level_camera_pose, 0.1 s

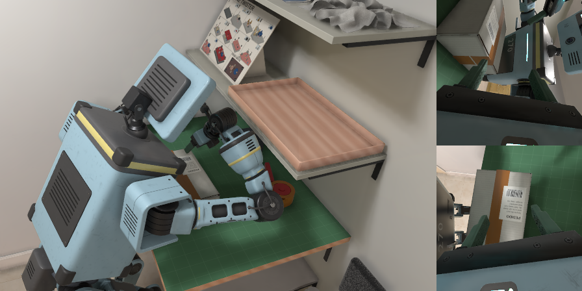R -22 788 1108, -40 81 42, 72 0 70, 80. L -105 837 1347, -9 14 -99, -27 -96 -12, 79. Base. Camera 1861, 4 58 82, 100 -7 0
R494697527460581542572500570080 L474709587491514401473404488079 B500500500

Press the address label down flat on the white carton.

R496691524460581542572500570080 L474701590
